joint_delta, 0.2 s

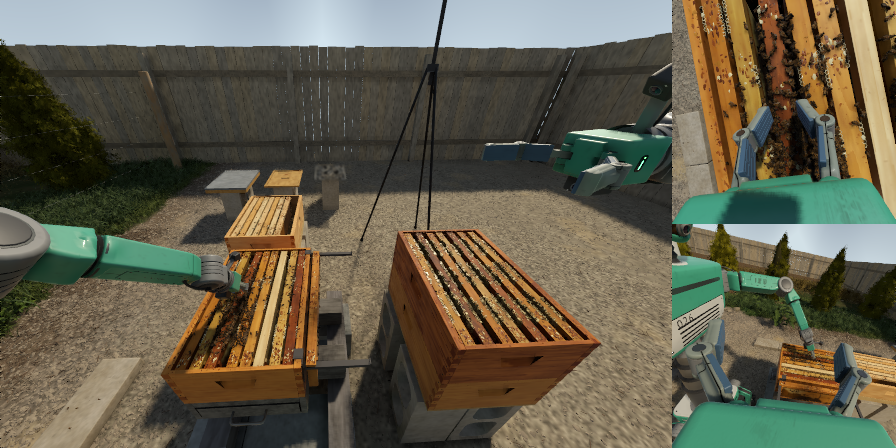R joints 144 74 46 115 9 -57 97, 393 -244 1186, -5 100 -7, 100 5 -3, 116. L joints 95 25 38 75 67 25 77, 685 302 676, 52 0 -85, -1 -100 0, 32. Torso joints 241. Base. Camera 133 -6 1268, 85 -4 -52, -5 -100 0

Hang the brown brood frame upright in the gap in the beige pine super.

L486496499488495489494500 B500500500
